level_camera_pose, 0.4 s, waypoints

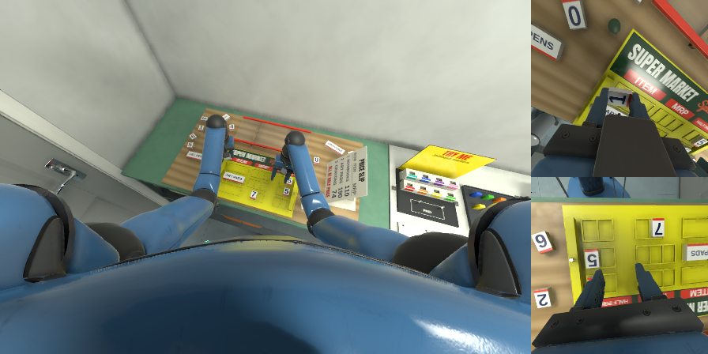R 65 756 367, -22 94 -27, -97 -18 17, 54. L -194 757 498, 0 100 0, 99 0 13, 39. Base. Camera 1667, 0 90 44, 100 0 0
R516689342478594473403482517054 L452689375500600500599500513039 B500500500

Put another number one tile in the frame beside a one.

R543686354485598484401485502054 L465686368500600500578500438030
